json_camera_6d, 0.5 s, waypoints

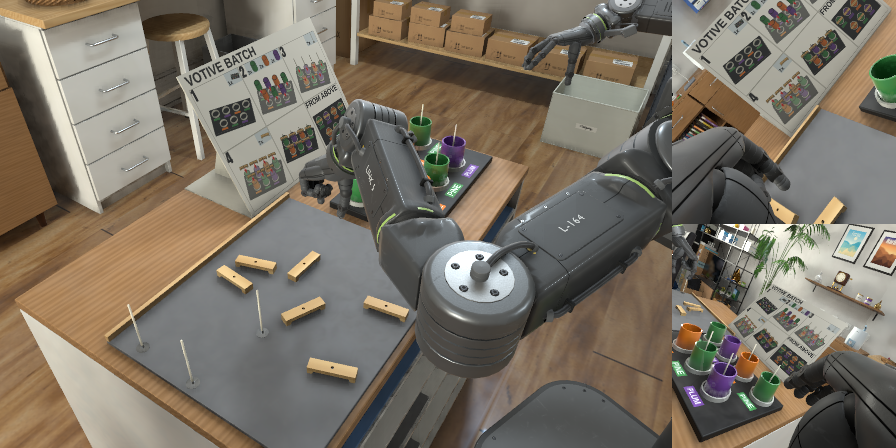R 477 -337 1198, -34 88 33, -94 -30 -18, 81, tips 13 -10 103, 18 89 104, 3 90 105, -11 90 102, -24 88 86. L -9 -31 853, 0 78 62, 67 47 -58, 21, tips 12 -16 105, 13 -63 105, 5 -36 62, -8 -34 55, -18 -33 50. Base. Camera 662, 1 -79 -62
{"right": {"position": [0.477, -0.337, 1.198], "rotation": [0.055, 0.371, -0.927, -0.937, -0.300, -0.176], "gripper": 0.081, "thumb": [0.013, -0.010, 0.103], "index": [0.018, 0.089, 0.104], "middle": [0.003, 0.090, 0.105], "ring": [-0.011, 0.090, 0.102], "little": [-0.024, 0.088, 0.086]}, "left": {"position": [-0.009, -0.031, 0.853], "rotation": [0.745, -0.414, 0.523, 0.667, 0.466, -0.581], "gripper": 0.021, "thumb": [0.012, -0.016, 0.105], "index": [0.013, -0.063, 0.105], "middle": [0.005, -0.036, 0.062], "ring": [-0.008, -0.034, 0.055], "little": [-0.018, -0.033, 0.050]}, "base": [0.000, 0.000, 0.000]}

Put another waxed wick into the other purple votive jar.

{"right": {"position": [0.477, -0.337, 1.198], "rotation": [0.055, 0.371, -0.927, -0.938, -0.300, -0.175], "gripper": 0.081, "thumb": [0.013, -0.010, 0.103], "index": [0.018, 0.089, 0.104], "middle": [0.003, 0.090, 0.105], "ring": [-0.011, 0.090, 0.102], "little": [-0.024, 0.088, 0.086]}, "left": {"position": [-0.116, 0.080, 0.764], "rotation": [0.743, -0.409, 0.530, 0.669, 0.463, -0.581], "gripper": 0.021, "thumb": [0.012, -0.016, 0.104], "index": [0.013, -0.062, 0.105], "middle": [0.005, -0.036, 0.062], "ring": [-0.008, -0.034, 0.055], "little": [-0.018, -0.033, 0.050]}, "base": [0.000, 0.000, 0.000]}
